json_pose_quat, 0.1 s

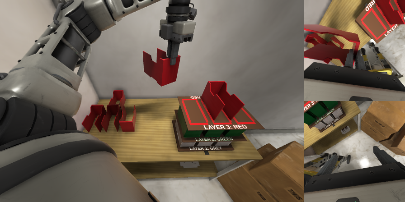R 267 -362 405, 37 14 -92, 36 -93 0, 110. L 455 231 485, 0 0 -100, -35 -94 0, 8. Base. Head 38 43. Camera 105 51 636, 58 45 -68, 62 -79 0
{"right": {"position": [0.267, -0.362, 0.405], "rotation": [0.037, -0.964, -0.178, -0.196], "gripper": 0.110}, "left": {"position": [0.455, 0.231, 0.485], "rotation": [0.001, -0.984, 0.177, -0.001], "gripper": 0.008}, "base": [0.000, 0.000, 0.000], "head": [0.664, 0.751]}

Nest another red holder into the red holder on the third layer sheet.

{"left": {"position": [0.455, 0.231, 0.486], "rotation": [0.002, -0.984, 0.177, -0.002], "gripper": 0.000}, "base": [0.000, 0.000, -0.008]}
